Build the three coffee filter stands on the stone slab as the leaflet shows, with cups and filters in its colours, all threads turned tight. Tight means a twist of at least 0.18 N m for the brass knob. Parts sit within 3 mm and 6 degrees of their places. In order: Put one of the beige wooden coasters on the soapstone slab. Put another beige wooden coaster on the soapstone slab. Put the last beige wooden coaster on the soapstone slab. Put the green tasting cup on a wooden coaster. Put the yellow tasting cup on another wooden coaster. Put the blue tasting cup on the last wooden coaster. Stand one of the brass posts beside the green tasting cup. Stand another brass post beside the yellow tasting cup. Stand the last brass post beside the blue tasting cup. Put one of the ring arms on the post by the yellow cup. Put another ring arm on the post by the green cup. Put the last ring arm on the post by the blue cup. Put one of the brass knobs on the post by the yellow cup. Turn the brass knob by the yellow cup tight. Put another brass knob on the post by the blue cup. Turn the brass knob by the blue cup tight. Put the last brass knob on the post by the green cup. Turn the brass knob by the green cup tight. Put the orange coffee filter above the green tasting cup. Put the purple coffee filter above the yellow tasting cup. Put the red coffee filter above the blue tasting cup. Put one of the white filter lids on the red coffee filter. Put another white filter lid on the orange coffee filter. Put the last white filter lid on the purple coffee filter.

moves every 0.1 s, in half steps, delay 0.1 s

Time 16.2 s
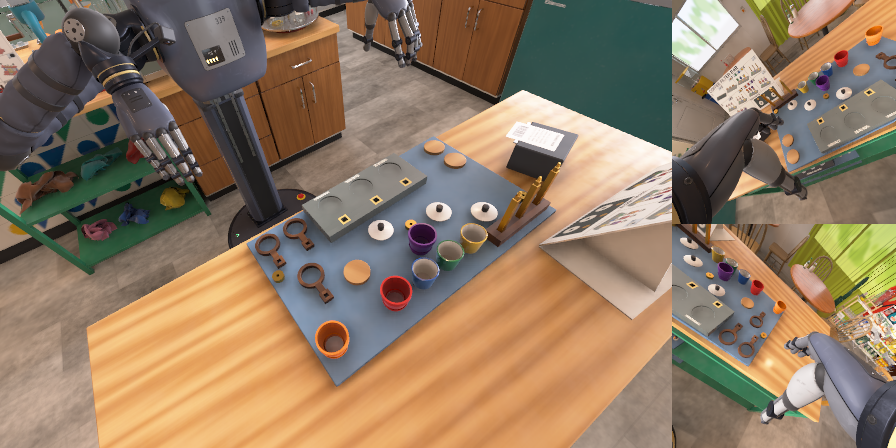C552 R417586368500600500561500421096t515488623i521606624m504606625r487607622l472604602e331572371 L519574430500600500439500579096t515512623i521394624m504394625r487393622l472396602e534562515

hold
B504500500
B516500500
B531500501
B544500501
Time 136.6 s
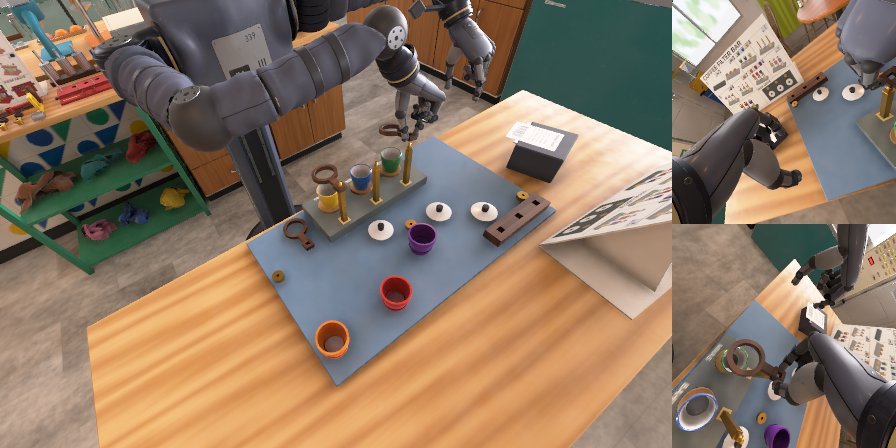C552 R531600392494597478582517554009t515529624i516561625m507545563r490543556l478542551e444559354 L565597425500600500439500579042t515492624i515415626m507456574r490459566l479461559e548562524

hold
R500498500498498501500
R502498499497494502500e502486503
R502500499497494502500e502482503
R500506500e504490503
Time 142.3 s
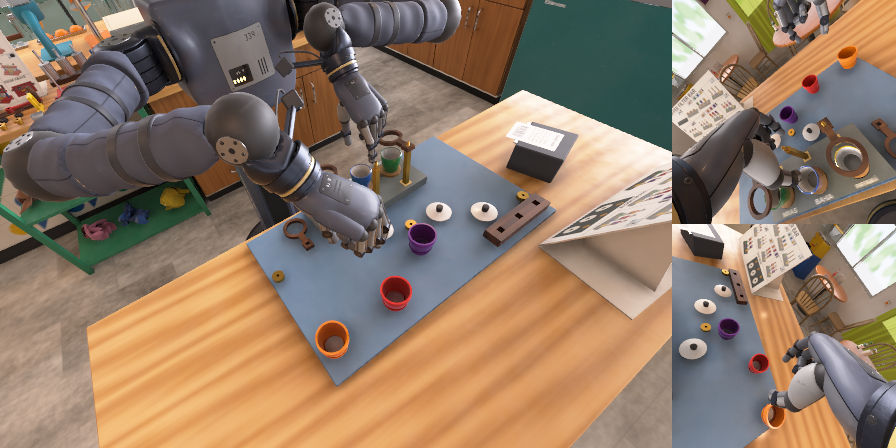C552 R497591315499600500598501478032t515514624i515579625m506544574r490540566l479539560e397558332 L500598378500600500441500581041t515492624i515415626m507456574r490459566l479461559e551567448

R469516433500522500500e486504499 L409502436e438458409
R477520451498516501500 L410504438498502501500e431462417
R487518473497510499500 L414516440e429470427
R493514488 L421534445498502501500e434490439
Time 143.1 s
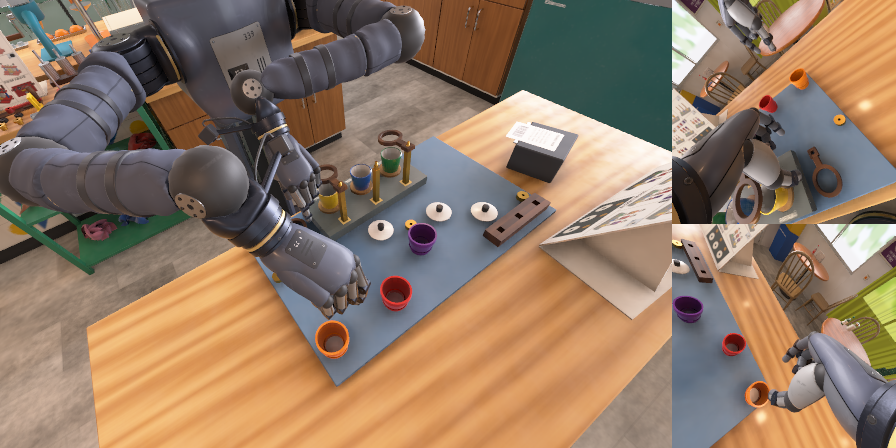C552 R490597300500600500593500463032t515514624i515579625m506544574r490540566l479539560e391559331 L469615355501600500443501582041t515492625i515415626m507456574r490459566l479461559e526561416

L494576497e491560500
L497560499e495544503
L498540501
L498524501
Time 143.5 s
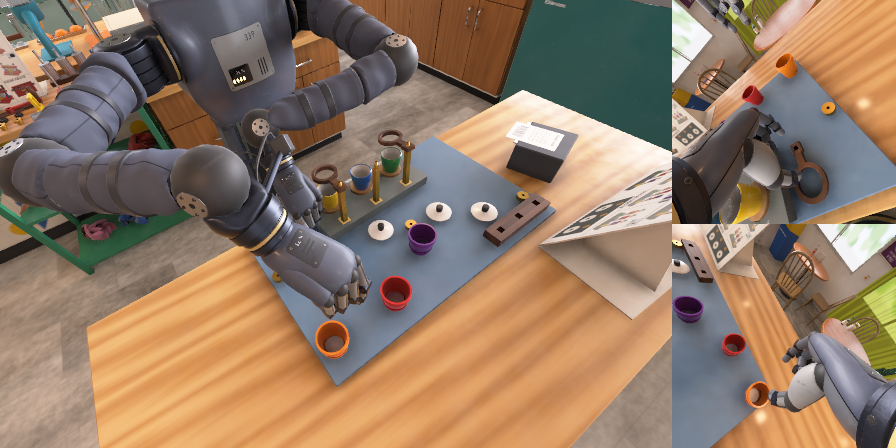C552 R490597300500600500593500463032t515514624i515579625m506544574r490540566l479539560e392560331 L468631355501600499443501582041t515492625i515415626m507456574r490459566l479461559e523574416

L500512500
L500506500
hold
hold
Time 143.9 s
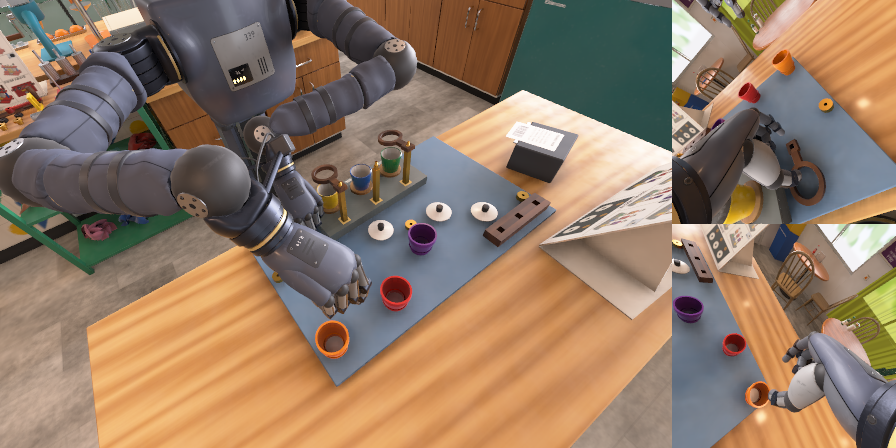C552 R490597300500600500593500463032t515514624i515579625m506544574r490540566l479539560e391560331 L468633355501600499443501582041t515492625i515415626m507456574r490459566l479461559e523575416

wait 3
L501514502
L503526501
L502528499
L500522500t500497500i500503500
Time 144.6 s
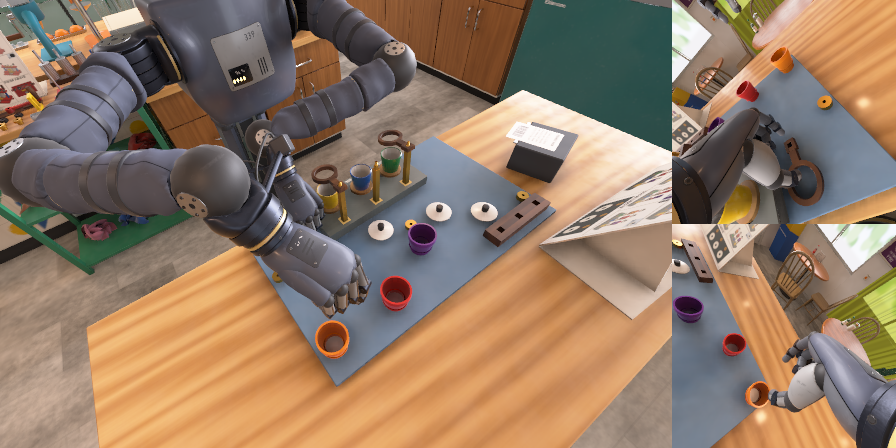C552 R490597300500600500593500463032t515514624i515579625m506544574r490540566l479539560e391560331 L468636355501600499443501582041t515492624i515415626m507456574r490459566l479461559e523577416

L498514501t500489500i500511500
L500508500t500489500i500511500
Lt500499500i500502500
Lt501492499i501504499m500500499
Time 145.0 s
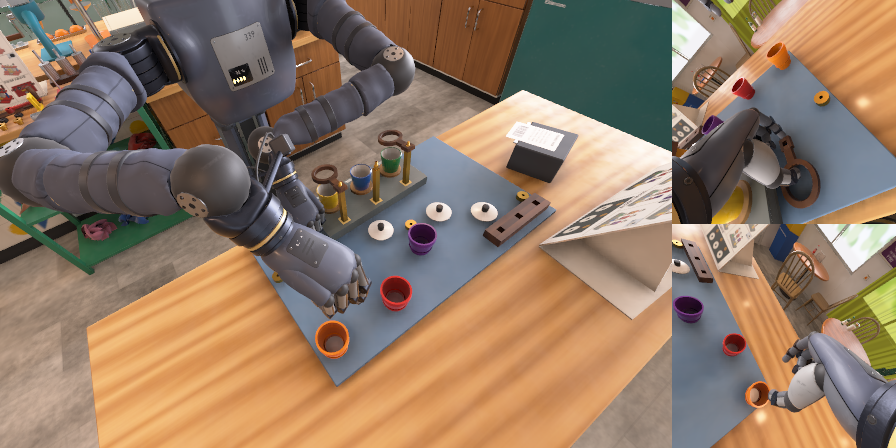C552 R490596300500600500593500463032t515514624i515579625m506544574r490540566l479539560e391560331 L467639355500600499443501582034t514488625i515423626m507456574r490459566l479461559e522578416

Lt501487498i501510498m500500497r500500497l500500497
Lt501483498i501514498
Lm500500497r500500497l501500497
Lt501483498i501513498m500500497r500500497l501499498
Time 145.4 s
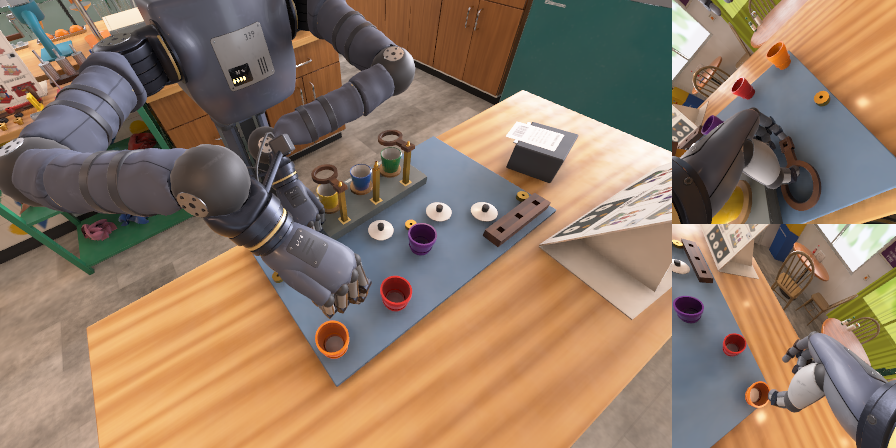C552 R490597300500600500593500463032t515514624i515579625m506544574r490540566l479539560e391560331 L468639355500600499443501582030t515486624i515426625m507456571r490459563l479461557e522579416

Lt501482498m500500497l501499498
Lm500500497r500500497l500500498
Li502513497m500500497r500500497l500500498
hold
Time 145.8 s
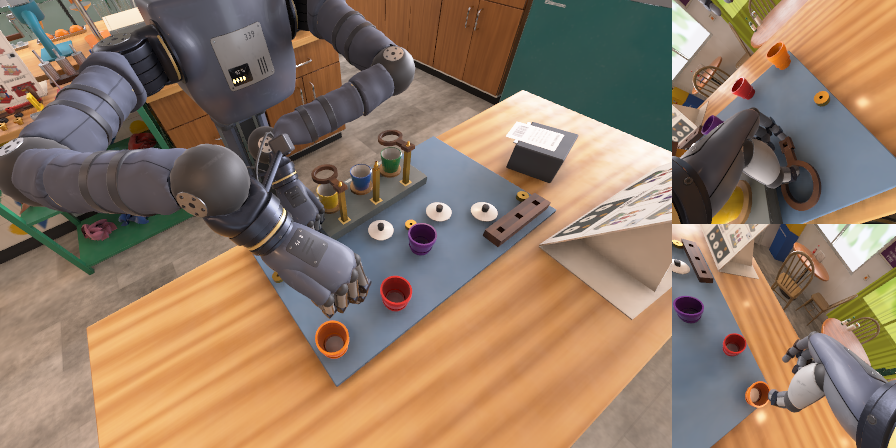C552 R490596300500600500593500463032t515514624i515579625m506544574r490540566l479539560e391560331 L468639355500600499443501582029t515485625i515426625m507456568r490459561l479460554e522579416

Lm500500497r500499497l500499498
Rt500497500i501504501m500500504
Rt500489501i503513502m499505523
Rt500480500i505518501m499528544 Lm500499498r500499499l500499499
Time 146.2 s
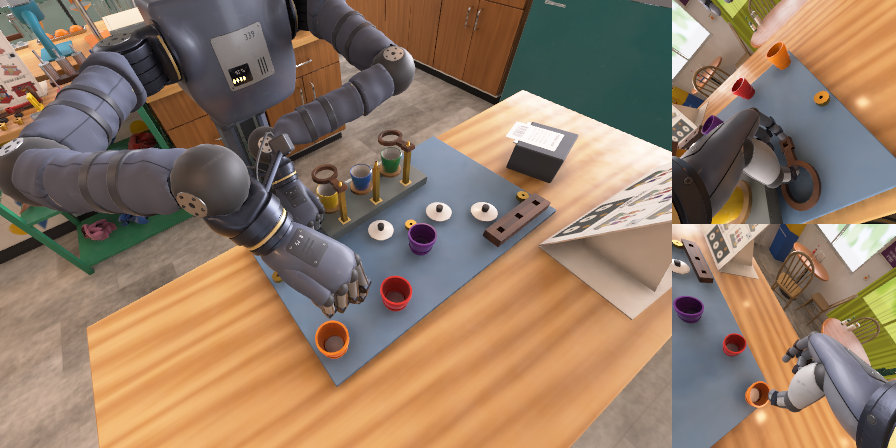C552 R490596300500600500593500463033t515514624i515580625m506544575r490540566l479539560e391560331 L468639355500600499443501582029t515485625i516426625m507456565r490459557l478459552e522579416

Rt500478498i506521498m500551544
Rt500484498i506514498m501552527
Ri504508498m501537508
Rm501518500
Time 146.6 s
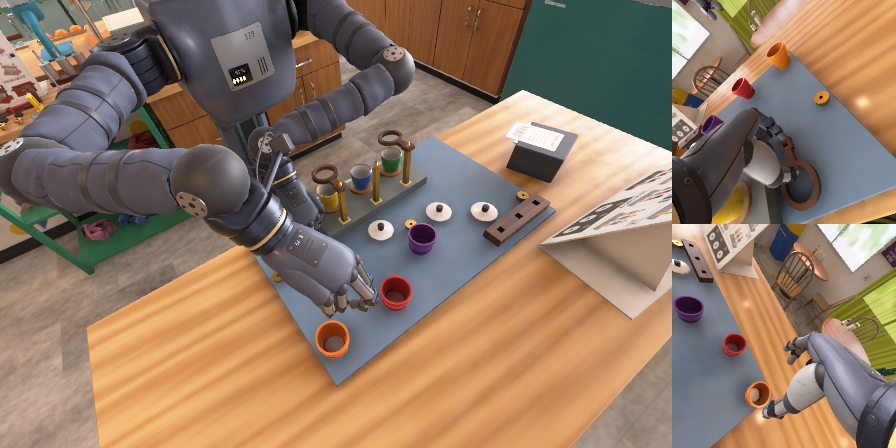C552 R490596300500600500593500463090t515491624i521604625m505588625r490540566l479539560e391560331 L468639355500600499443501582030t515485625i516426625m507455563r490458557l478458551e522579416

hold
hold
Rt500504501i500496500m500495500 L503482501
Rt500511501i500488500m500487500 L503454501e508470498
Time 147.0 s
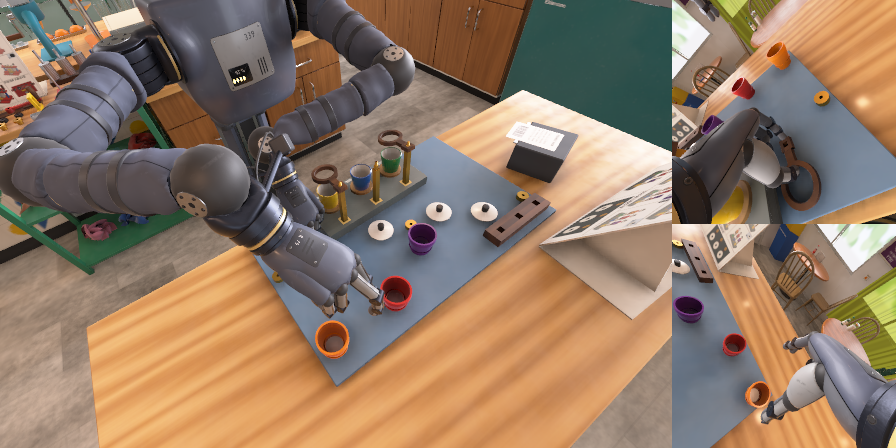C552 R490596300500600500593500463096t515488623i523604625m506606625r490540566l479539560e391560331 L468639355500600499443501582030t515485625i516426625m507455563r490458557l478458551e522579416

Rt500515501m500487500 L503422501e509450495
Rt500513500i501493499m500488500 L505402504
Rt500512500i501492499m500488500 L508392507501500502500
Rt500513500i500488500m500488500 L518390511
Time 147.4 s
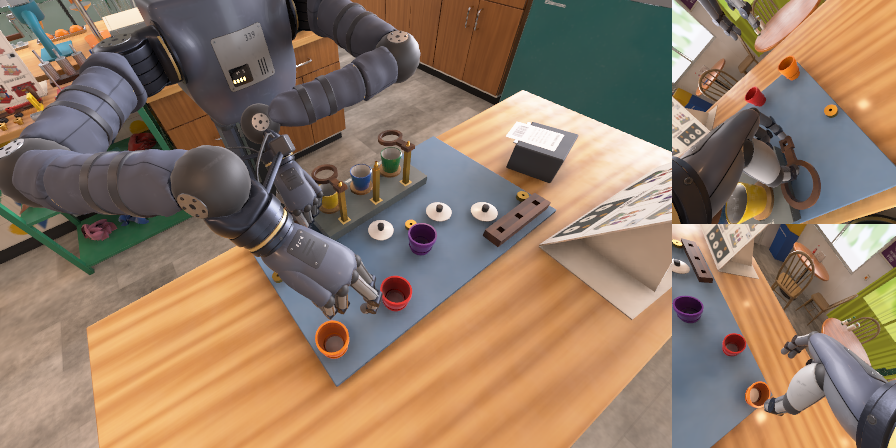C552 R490597300500600500593500463074t515503624i523592625m506592625r490540566l479539560e392560331 L468624355500600499443501582029t515484625i516425625m507455563r490458557l478458551e524570416

Rt500514500i500488500m500488500 L530396517503502505500e533446523
Rt500511500i500488500m500488500e500494500 L547408526502500508500e548454540
Rt500499500i500499500m500499500 L571438541502500512500e567476563
Rt500504500i500496500m500498500r500500499l500500499 L589470553504500516500
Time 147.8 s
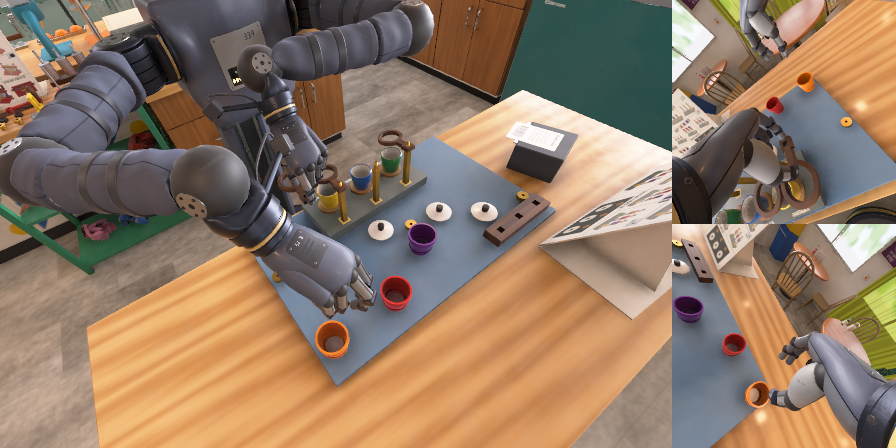C552 R490597300500600500593500463045t515518624i524578625m506577625r490540566l479539560e391559331 L475601359497600500443498582029t515484625i516425625m507455563r490458557l478458551e532559421

Rt500503500i500496500m500497500r500500501l501500500 L598486557504500519500
Rt500504500 L598492557504500519500
Rt500502500i500499500m500499500r500500501 L591496552504500516500
Rt501508498i500496499m500497499r500500498l500500499 L579500547503500514500e547512600
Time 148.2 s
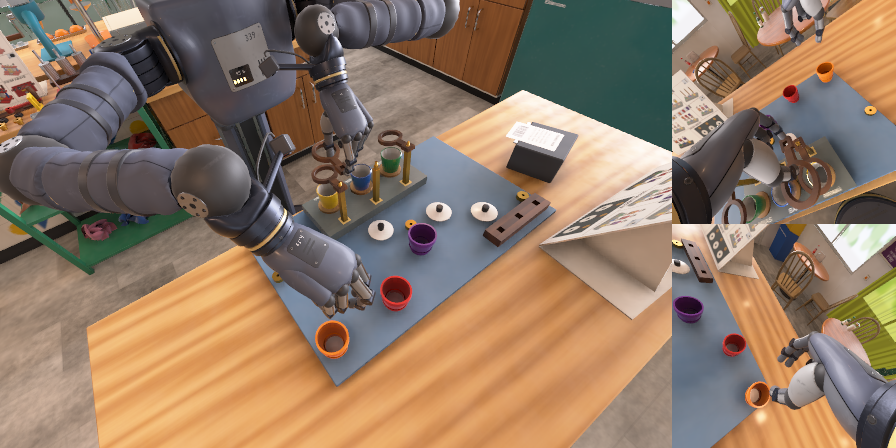C552 R490597300500600500593500463038t515520625i524573625m506573625r490540566l479539560e391559331 L494597371484599502444489582029t515484625i516425625m507455563r490458557l478458551e549561443

Rt500503500i500498500m500499500r500500499l500500499 L562506536503500510500e530506577
Rt500506499i500496500m500496500r500500498l500500498e500504500 L545508527502500508500
Rt500497501i500501501m500500501r500500501l500500501 L527510515
Rl500500501 L514512508501500502500
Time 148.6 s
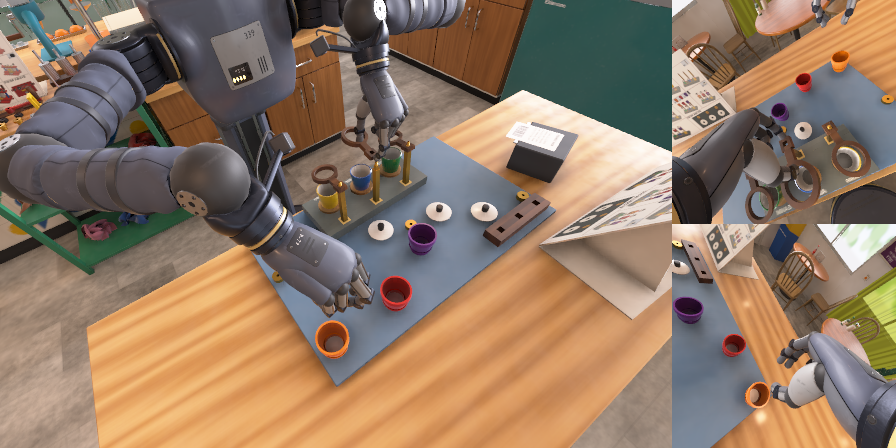C552 R490596300500600500593499463031t515525624i524570625m506571625r490540565l479539559e391559331 L508597380475597504445483582029t515484625i516425625m507455563r490458557l478458551e556564461

Ri500502500 L505506502
Rt500498500m500501500
hold
hold
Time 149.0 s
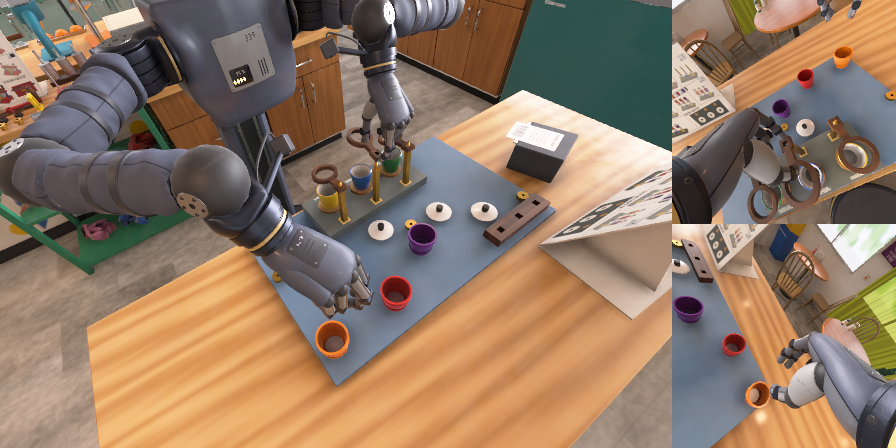C552 R490597300500600500593500463034t515522624i524572625m506572626r490540566l479539560e391560331 L510599381474597504446482582029t515484625i516425625m507455563r490458557l478458551e557565463

hold
hold
hold
L500500500t502484497i501514498r499499499
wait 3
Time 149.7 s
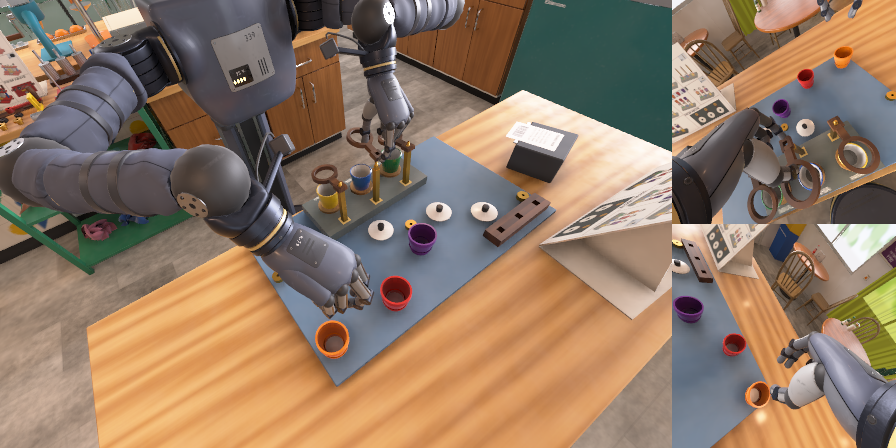C552 R490597300500600500593500463035t515522624i524572625m506572625r490540566l479539560e392560331 L510599381474597504445482582028t515483624i515424625m507455563r490457556l478458551e557565463

hold
hold
L500500500502504499500
L500502500503506496500
L500504500t501486498i502516497
